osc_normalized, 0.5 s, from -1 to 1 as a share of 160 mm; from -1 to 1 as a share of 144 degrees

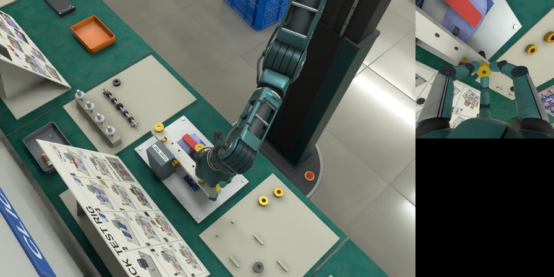R 507 131 93, -2 11 -99, -21 97 11, 23, tips 0 -20 152, 16 9 152, -17 10 152. Base. Camera 810 405 1051, -35 -37 -86, -76 65 3

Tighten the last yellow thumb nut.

[0.000, -0.001, 0.000, -0.001, 0.000, -0.411, 0.89, 0.000, 0.000, 0.000, 0.000, 0.000, 0.000, 0.000, 0.000, 0.000, 0.000, 0.000, 0.000]
